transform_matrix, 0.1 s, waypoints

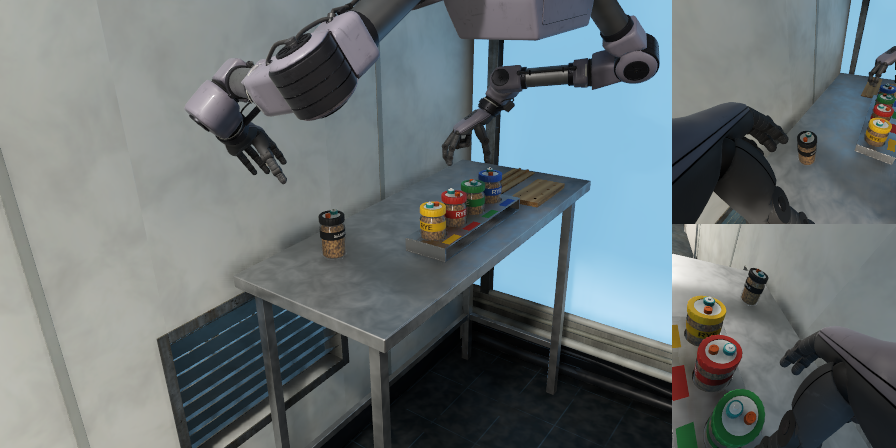R 277 -300 183, -6 7 -100, 76 65 0, 89, tips 15 -5 124, 25 98 126, 5 99 125, -11 40 66, -27 38 59. L 351 330 322, -30 -40 -86, -77 63 -2, 86, tips 15 4 124, 25 -97 126, 5 -97 125, -15 -97 122, -38 -94 107. Base. Camera -521 1100 687, 63 -67 -39, -75 -66 -7
right matrix: -0.649 0.759 -0.062 0.277 0.755 0.652 0.073 -0.300 0.096 0.000 -0.995 0.183; gripper: 0.089; thumb: 0.015 -0.005 0.124; index: 0.025 0.098 0.126; middle: 0.005 0.099 0.125; ring: -0.011 0.040 0.066; little: -0.027 0.038 0.059
left matrix: -0.557 -0.774 -0.302 0.351 -0.661 0.633 -0.402 0.330 0.502 -0.025 -0.864 0.322; gripper: 0.086; thumb: 0.015 0.004 0.124; index: 0.025 -0.097 0.126; middle: 0.005 -0.097 0.125; ring: -0.015 -0.097 0.122; little: -0.038 -0.094 0.107
base: 0.000 0.000 0.000

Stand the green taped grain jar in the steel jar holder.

right matrix: -0.635 0.762 -0.127 0.294 0.745 0.648 0.157 -0.306 0.202 0.005 -0.979 0.214; gripper: 0.088; ring: -0.012 0.040 0.065
left matrix: -0.557 -0.773 -0.302 0.351 -0.662 0.633 -0.401 0.330 0.502 -0.024 -0.865 0.322; index: 0.025 -0.097 0.125; middle: 0.005 -0.098 0.125; ring: -0.016 -0.098 0.122; little: -0.039 -0.096 0.107
base: 0.000 0.001 0.000
